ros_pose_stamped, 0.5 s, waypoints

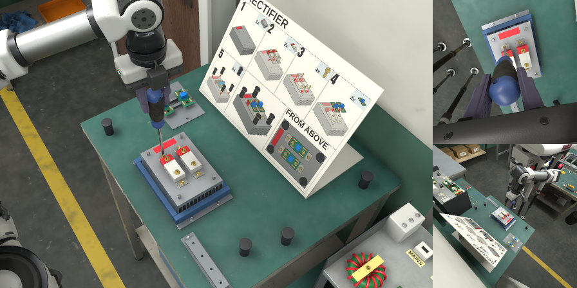R 543 309 246, -1 0 -100, 99 12 -1, 33. Base. Camera 429 -288 906, 23 55 -80, 93 -38 0
pose: {position: {x: 0.5431, y: 0.3088, z: 0.2455}, orientation: {x: -0.662, y: -0.749, z: 0.001, w: 0.004}}
gripper: {position: 0.0329}
base: {forward: 0.0000, left: 0.0000, turn_left: 0.000}

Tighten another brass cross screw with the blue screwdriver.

pose: {position: {x: 0.5431, y: 0.3088, z: 0.2415}, orientation: {x: -0.662, y: -0.750, z: 0.000, w: 0.004}}
gripper: {position: 0.0240}
base: {forward: -0.0002, left: 0.0001, turn_left: 0.000}
